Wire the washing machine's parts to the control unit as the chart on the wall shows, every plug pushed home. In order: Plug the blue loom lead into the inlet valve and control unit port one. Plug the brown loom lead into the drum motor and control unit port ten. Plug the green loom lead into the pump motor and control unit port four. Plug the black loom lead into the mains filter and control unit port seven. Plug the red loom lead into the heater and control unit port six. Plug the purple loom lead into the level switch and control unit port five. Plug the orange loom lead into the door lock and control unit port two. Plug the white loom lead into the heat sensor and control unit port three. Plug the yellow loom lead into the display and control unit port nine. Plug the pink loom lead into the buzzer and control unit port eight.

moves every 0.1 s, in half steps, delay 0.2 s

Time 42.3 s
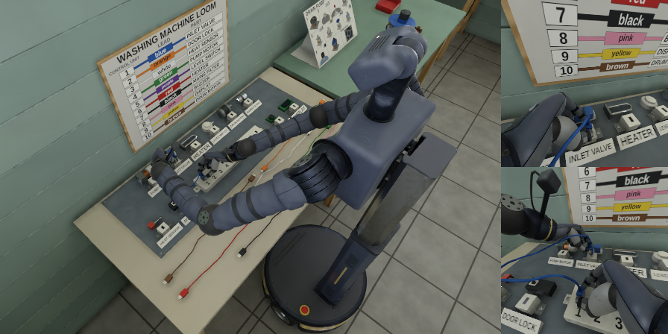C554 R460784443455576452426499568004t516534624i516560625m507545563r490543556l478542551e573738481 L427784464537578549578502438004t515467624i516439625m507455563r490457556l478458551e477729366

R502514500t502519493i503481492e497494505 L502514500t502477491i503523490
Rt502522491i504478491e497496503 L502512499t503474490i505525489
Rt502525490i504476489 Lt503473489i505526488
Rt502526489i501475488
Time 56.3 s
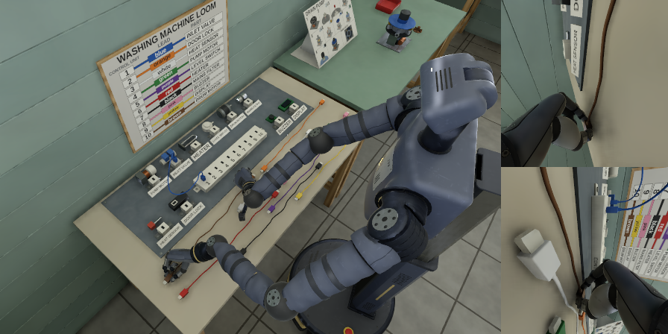C554 R507797447544564563418500557004t515532624i516560625m507544565r490541557l479541552e567728442 L437797346455564438581500442003t515466624i515439626m507456567r491460559l479460553e525728307

R495428495490500508500t501509498i501490497 L506428510512500493500t501491498i502511497m500499498r499499499l500499499
R497414495483500512500t501508498i501492498r500501499 L508414510517498490500t501493498i501509497e488454458
R499408498475500517500t501511497i501490497 L508410510524498485500t501491497i501509497r499498499
R500408502471500518500t502513496i502487496e509468580 L511416513529498480500t502489497i502511497
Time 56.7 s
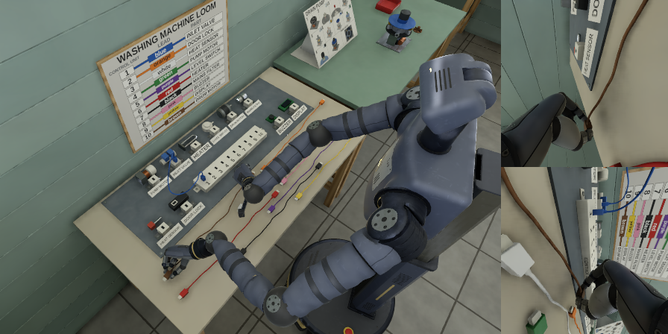C554 R506787446542568560418500557005t515532624i516559625m507545563r490542556l478542551e566725450 L438788347457568440581501442004t515466624i516439625m507456563r490459557l479459551e524724302

R502410507469500519500t502514496i503485495e516468578 L515422522532498479500t502486496i502513496
R504410509469500519500t502516495i503484494 L521434532531498481500t502485495i502515495
R505412512469500519500t502518494i503482493 L527446541531498481500t502484495i503517494
R504414515469500519500 L535460552532498479500t501489497i502511497
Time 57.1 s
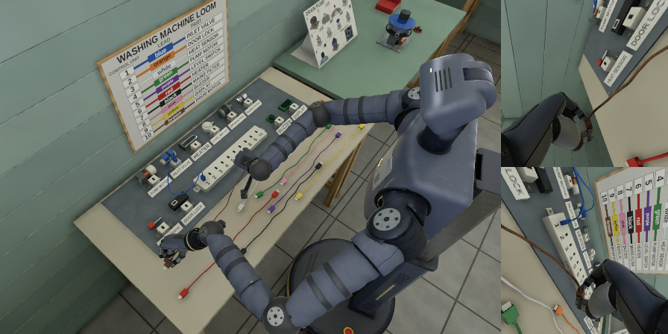C554 R506768445531584545417500556005t515532624i516559626m507545563r490543556l478542551e568719467 L441770351468584456582502443004t515467624i516439626m507455563r490457556l478458551e522714294

R504416519469500519500 L539472561534498479500t501491497i501509497
R504418528469500519500e533482557 L540482563531496481500t501492498i501508497
R505424540468500521500e543482562 L542490564531496481500
R505436555468500521500 L544496566532498479500
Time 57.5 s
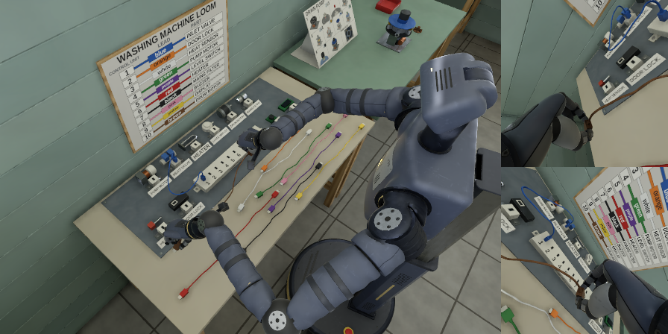C554 R507749448517596523417501556005t515532624i516559625m507545563r490543556l478542551e575715480 L448761362481596477584503445005t515467624i516439626m507455563r490457556l478458551e522712293

R509454566469498519500t502512496i502488496 L544498566532498479500i501508498
R510470577469498519500t501508498i501493498 L544500566533498481500
R510484585468500521500 L544500564533498481500
R512492587468500521500 L543502562531498481500e503516511
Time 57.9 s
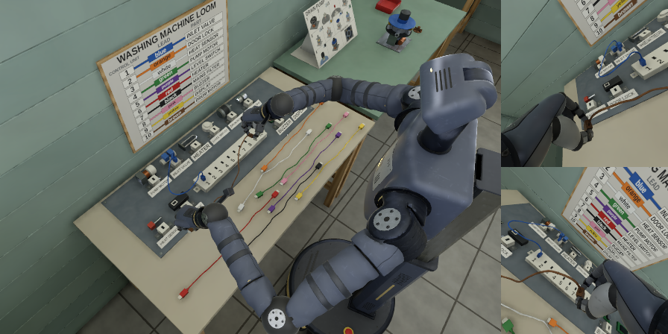C554 R507735458501600499416501555005t515532624i516559626m507545563r490543556l478542551e586713494 L458760378497600501585503448005t515467624i516439625m507455563r490457556l478458551e522715295

R513498583471498520500 L541502561529498482500
R510500570475500517500 L533502549524498485500
R506500551483500512500 L525502535519500488500
R502500527490500506500 L512500519512500493500
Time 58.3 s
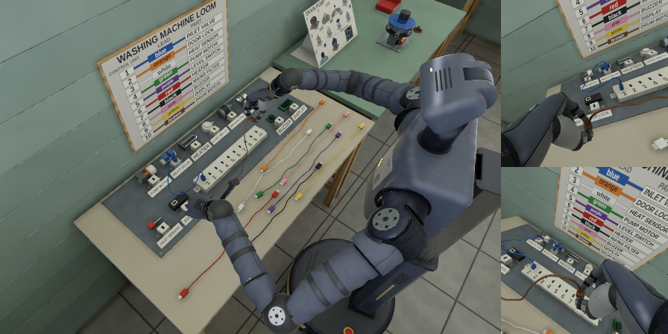C554 R509733476486596476416501554006t515531624i516560626m507545563r490543556l478542551e606715504 L468760393510596524587503450005t515467624i516438625m507455563r490457556l478458551e523719298

R500500508
L500500500
hold
hold
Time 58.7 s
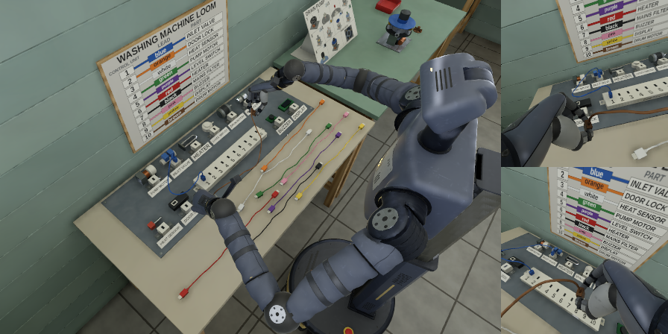C554 R510733482481593468416502554006t515531624i516560626m507545563r490543556l478542551e613715506 L472760398516593533587503451005t515467624i516438625m507455563r490457556l478458551e524721299

hold
hold
R500500500
hold
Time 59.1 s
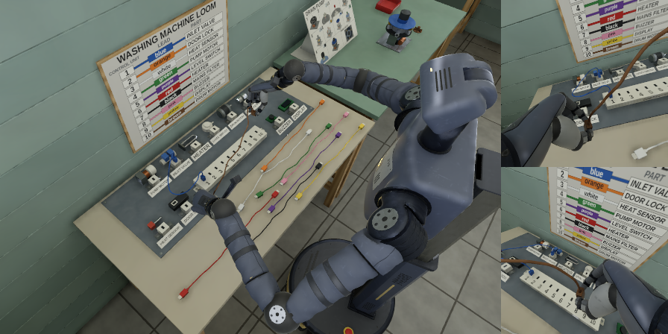C554 R510733483481593468416502554006t515531624i516560626m507545563r490543556l478542551e613715506 L472760398516593533587503451005t515467624i516438625m507455563r490457556l478458551e524721299

hold
hold
hold
hold
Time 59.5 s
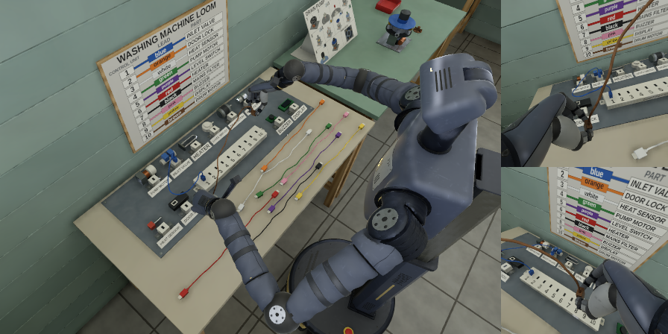C554 R510733483481593468416502554006t515531624i516560626m507545563r490543556l478542551e613715506 L472760398516593533587503451005t515467624i516438625m507455563r490457556l478458551e524721299

hold
B502500498
B512500490
B527499477
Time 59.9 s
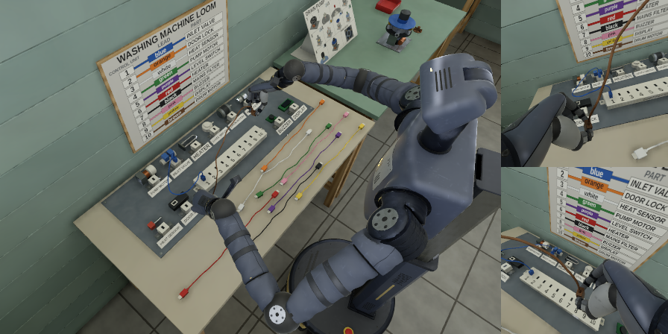C554 R510733483481593468416502554006t515531624i516560626m507545563r490543556l478542551e613715506 L472760398516593533587503451005t515467624i516438625m507455563r490457556l478458551e524721299

R494504507500500500500 L494504507 B541499464
B549498458
B549498457
B543498463
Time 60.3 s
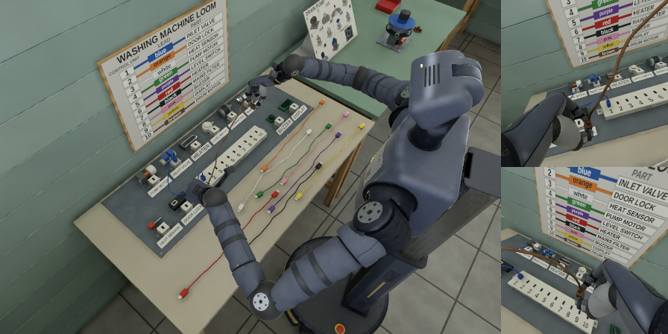C554 R508732493479593470419501559006t515531624i516560626m507545563r490543556l478542551e612715511 L465760411517593533584504446005t515467624i516438625m507455563r490457556l478458551e510721310

B530499475
B514500489
R507494489 L506496491
L504494491
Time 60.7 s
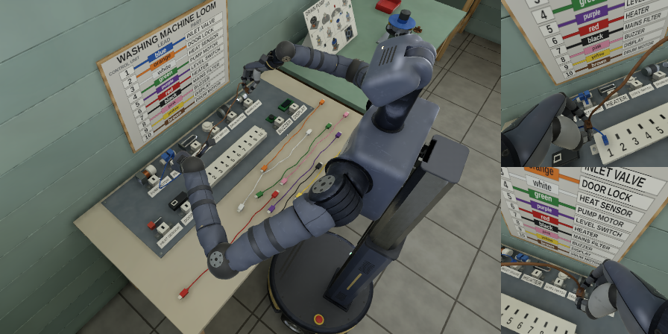C554 R504734516476593472426502567006t515531624i516560626m507545563r490543556l478542551e611715521 L452761439521593530577502436005t515467624i516438625m507455563r490457556l478458551e487721332

R501498496
hold
hold
hold
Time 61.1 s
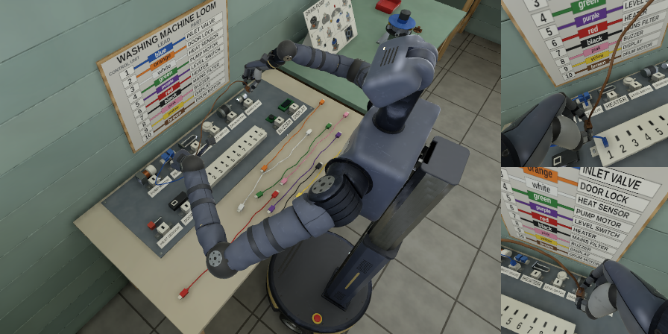C554 R505732515476593472426501568006t515531624i516560626m507545563r490543556l478542551e610715521 L453760439521593530577503436005t515467624i516438625m507455563r490457556l478458551e486721332

hold
hold
Rt502508498
hold
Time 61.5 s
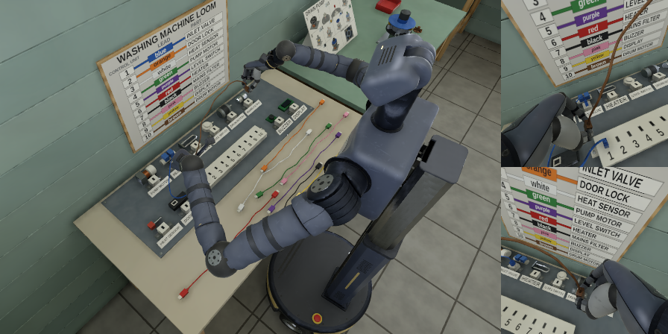C554 R504733516476593472426501568006t515531624i516560626m507545563r490543556l478542551e610715521 L452760439521593530577503436005t515467624i516438625m507455563r490457556l478458551e486721332

hold
hold
hold
hold
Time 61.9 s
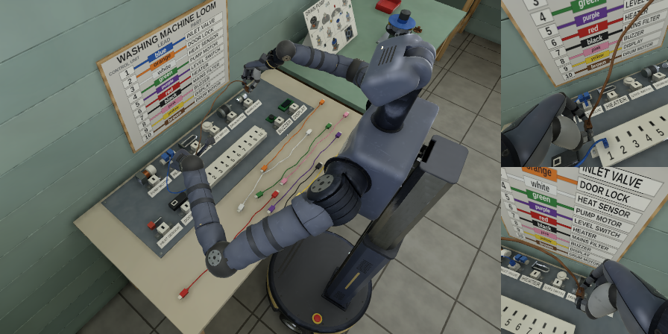C554 R504733516476593472426501568006t516531624i516560626m507545563r490543556l478542551e610715521 L452760439521593530577503436005t515467624i516438625m507455563r490457556l478458551e486721332

hold
hold
R499500506 L512500509t503492498
R495500511498500501500 L529500524502500499500
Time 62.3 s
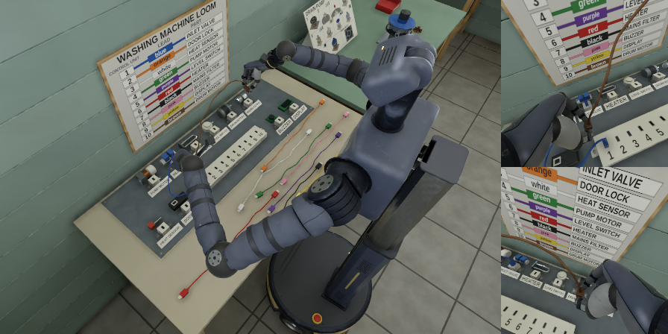C554 R504733516476593472426501568006t516531624i516560626m507545563r490543556l478542551e610715521 L452760439521593530577503436005t515467624i516438625m507455563r490457556l478458551e486721332

R491502519497500503500 L550500541503500497500
R488504526497500505500 L567500555503500495500
R486506532495500505500 L577502566505500495500t500492498
R486510534495500505500 L580502569505500495500
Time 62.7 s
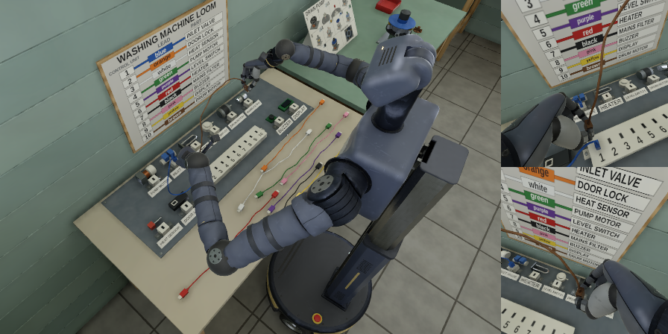C554 R503733518475592471426501568006t516531624i516560626m507545563r490543556l478542551e610715521 L458760444522592531577503436005t517467624i516438625m507455563r490457556l478458551e487724335

R484512531494500507500 L582502569505500495500
R484516531494500507500 L580506569507498496500
R484522531494500507500 L580508571508498494500e525532559
R484528531494500507500 L577510572508500492500e526528562
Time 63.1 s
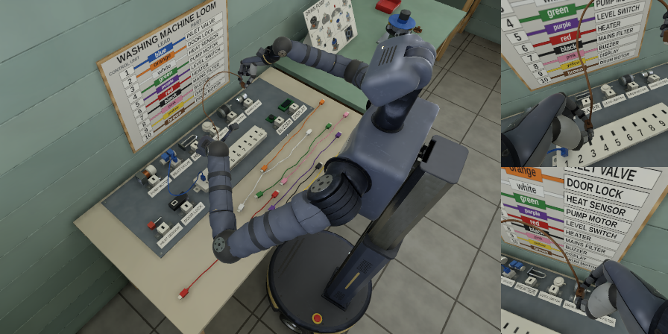C554 R499735525471590467426501567006t516531624i516560626m507545563r490543556l478542551e609716520 L475761459526590535577502437005t516467625i516438625m507455563r490457556l478458551e490731347

R484534531492500508500 L575512574508500492500e532528563
R484542531492500508500 L575518574508500492500e538530565
R485558529492500508500 L570522575510498492500e543528562
R485572527491502510500 L562528575511498490500
